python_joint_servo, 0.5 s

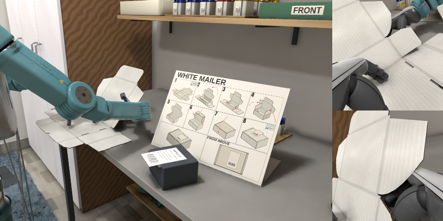R joints 46 16 -37 43 104 -58 -19, 545 -75 832, -37 78 -50, 92 38 -8, 0, tips 11 44 119, 23 45 124, 3 51 126. L joints 29 24 -58 111 14 -67 63, 404 7 825, -11 -34 -94, -99 15 6, 95, tips 15 8 124, 21 -102 125, 4 -101 125. Torso joints 335. Base. Camera -27 -1069 1269, 61 72 -33, 77 -64 2
right.servo_j([0.801, 0.287, -0.639, 0.754, 1.809, -1.017, -0.323])
right.gripper.move(0.000)
right.move_thumb(0.011, 0.044, 0.119)
right.move_index(0.023, 0.045, 0.124)
right.move_middle(0.003, 0.051, 0.126)
left.servo_j([0.503, 0.416, -1.013, 1.938, 0.250, -1.177, 1.105])
left.gripper.move(0.095)
left.move_thumb(0.015, 0.008, 0.124)
left.move_index(0.021, -0.102, 0.125)
left.move_middle(0.004, -0.101, 0.125)
torso.move(0.335)
base.move(0.000, 0.000, 0.000)

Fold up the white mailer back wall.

right.servo_j([0.671, 0.499, -0.648, 1.149, 1.677, -0.869, -0.232])
right.move_thumb(0.013, 0.069, 0.104)
right.move_index(0.020, 0.028, 0.114)
right.move_middle(0.004, 0.039, 0.119)
left.servo_j([0.511, 0.409, -1.016, 1.900, 0.296, -1.176, 1.089])
left.gripper.move(0.096)
left.move_index(0.021, -0.101, 0.125)
left.move_middle(0.002, -0.107, 0.125)
